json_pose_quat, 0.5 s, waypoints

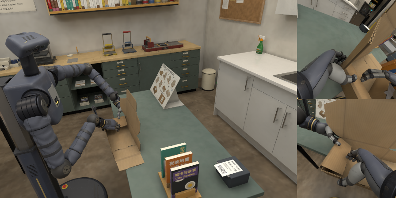R 387 50 863, -7 50 -86, 100 8 -4, 79, tips 15 0 124, 21 93 126, 4 93 125, -12 94 122, -28 94 107. L 496 116 872, -34 -84 -43, -94 27 22, 56, tips 27 -12 125, 21 -83 125, 4 -83 126, -12 -79 122, -27 -80 110. Base. Camera 391 -1094 1664, 21 86 -47, 96 -27 -6
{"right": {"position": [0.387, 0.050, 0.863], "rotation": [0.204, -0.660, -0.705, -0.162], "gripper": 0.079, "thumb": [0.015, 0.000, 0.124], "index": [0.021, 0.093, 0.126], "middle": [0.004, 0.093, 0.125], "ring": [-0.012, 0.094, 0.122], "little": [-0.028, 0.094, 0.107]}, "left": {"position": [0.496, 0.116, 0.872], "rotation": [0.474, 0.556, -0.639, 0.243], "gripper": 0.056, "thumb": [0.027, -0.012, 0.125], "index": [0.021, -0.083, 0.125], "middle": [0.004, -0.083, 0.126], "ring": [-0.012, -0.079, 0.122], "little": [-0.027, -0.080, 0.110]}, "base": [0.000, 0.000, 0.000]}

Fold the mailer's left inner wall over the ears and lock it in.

{"right": {"position": [0.396, 0.053, 0.863], "rotation": [0.212, -0.654, -0.706, -0.167], "gripper": 0.077, "thumb": [0.015, 0.001, 0.124], "middle": [0.004, 0.093, 0.126], "little": [-0.028, 0.095, 0.107]}, "left": {"position": [0.493, 0.111, 0.866], "rotation": [0.472, 0.554, -0.642, 0.241], "gripper": 0.033, "thumb": [0.016, -0.025, 0.123], "index": [0.020, -0.074, 0.125], "middle": [0.004, -0.078, 0.125], "ring": [-0.012, -0.078, 0.122], "little": [-0.027, -0.077, 0.109]}}
